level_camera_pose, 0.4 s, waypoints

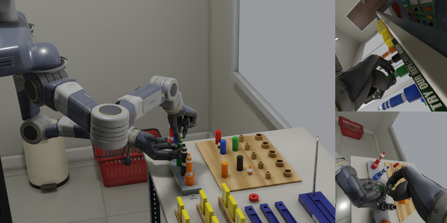R 8 782 1560, 0 100 0, 48 0 88, 6, tips 14 36 123, 24 56 125, 7 59 125, -10 41 57, -21 41 52. L 4 835 1561, 100 5 8, -8 1 100, 12, tips 14 -33 124, 23 -60 125, 6 -61 125, -10 -43 56, -22 -42 51. Base. Camera 905, -2 41 91, 100 4 0
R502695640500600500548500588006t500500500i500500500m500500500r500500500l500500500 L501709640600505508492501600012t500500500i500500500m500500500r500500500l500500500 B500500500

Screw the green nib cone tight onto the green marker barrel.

R502696640500600500591500542000t504513496i499495498m499491496r500502499l500501498 L501709641600505508492501600000t502481493i498513495m500508497r500501500l501501500
